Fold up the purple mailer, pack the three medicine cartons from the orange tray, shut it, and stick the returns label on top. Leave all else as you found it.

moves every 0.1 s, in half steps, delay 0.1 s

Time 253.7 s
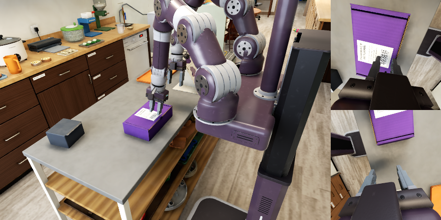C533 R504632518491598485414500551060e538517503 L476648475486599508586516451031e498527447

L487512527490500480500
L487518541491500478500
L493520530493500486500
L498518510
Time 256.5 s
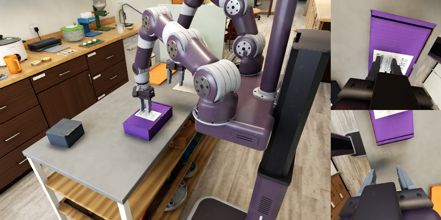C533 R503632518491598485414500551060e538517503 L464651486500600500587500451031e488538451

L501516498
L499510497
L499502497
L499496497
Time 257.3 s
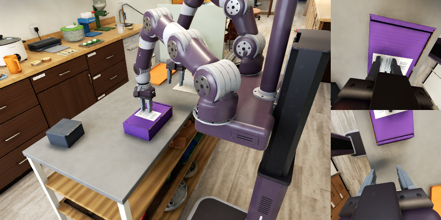C533 R503632518491598485414500551060e538517503 L465653486500600500587500451031e488539452

L516492490504500506500
L531488481506500510500
L540492477506500510500
L537500478505500509500
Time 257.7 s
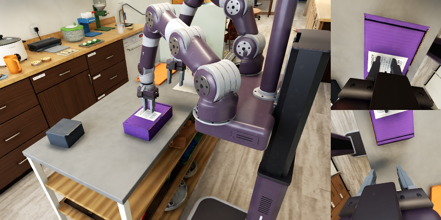C533 R503632518491598485414500551060e538516503 L469651484496600503587505451031e491535451

L522506486
L507510494
L500512496
L499508497
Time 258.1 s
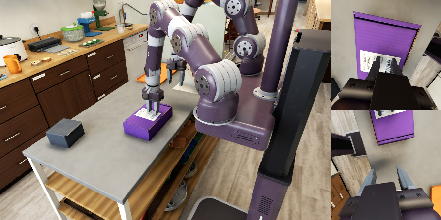C533 R504632518491598485414500551060e538517503 L473653482493600505587509451031e494534452

L502506496
L502508496
L501500498
L499492493
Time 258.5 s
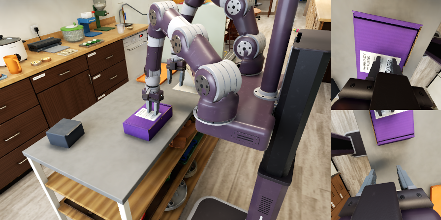C533 R504632518491598485414500551060e538517503 L473653482493600504587508451031e494534452

L484486468
L472486447
L478498458
L493508483
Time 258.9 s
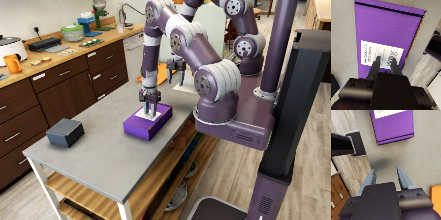C533 R504632518491598485414500551060e538517503 L469651475493600505587509451031e491531448

L501512498
L502510501
L501506498
L501508498
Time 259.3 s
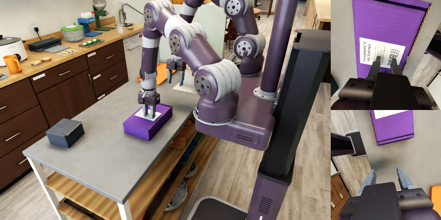C533 R504632518491598485414500551060e538516503 L469653474493600504587508451031e490533448

L501500498
L501492498
L501490498
hold
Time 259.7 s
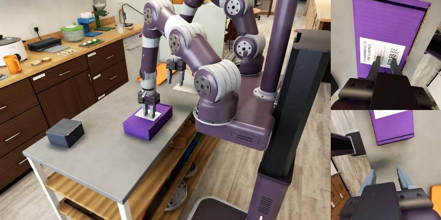C533 R503632518491598485414500551060e538517503 L469653474493600504587508451031e490532448

hold
hold
L507460490499500497539
L515420478497500496500
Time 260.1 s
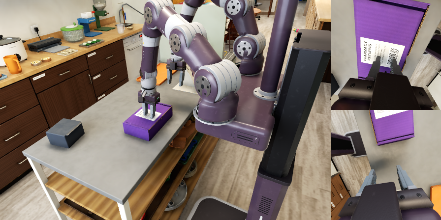C533 R504632518491598485414500551060e538516503 L469651474493600504587508451031e490532448

L530404455496500494500
L544406435495500491500
L543422438495500491500
L533444454494500493500
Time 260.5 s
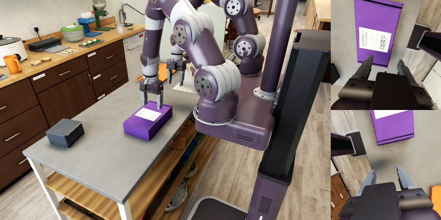C533 R504632518491598485414500551060e538516503 L476632464497600502587504451070e496515438

L516470475
L504490491497500496500
L502498496
hold
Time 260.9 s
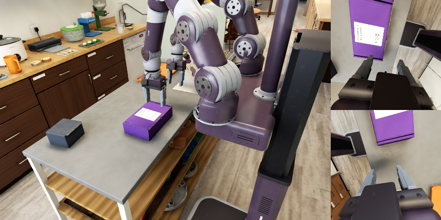C533 R503632518491598485414500551060e537517503 L479627460500600500587500450070e499509432

hold
hold
hold
hold
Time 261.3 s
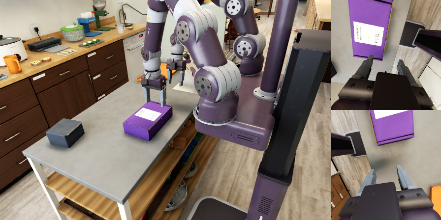C533 R504632518491598485414500551060e538517503 L479627460500600500587500451070e499509432

hold
hold
hold
hold
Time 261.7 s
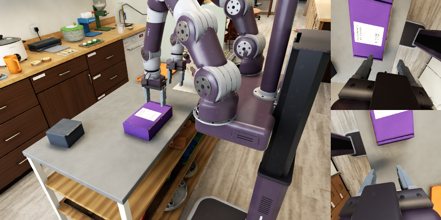C533 R503632518491598485414500551060e538517503 L479627460500600500587500451070e499509432

hold
hold
hold
hold
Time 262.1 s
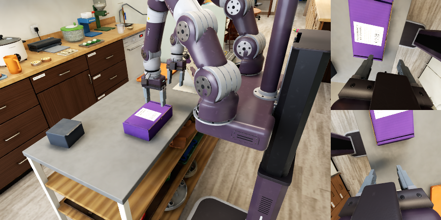C533 R504632518491598485414500551060e538517503 L479627460500600500587500451070e499509432

done
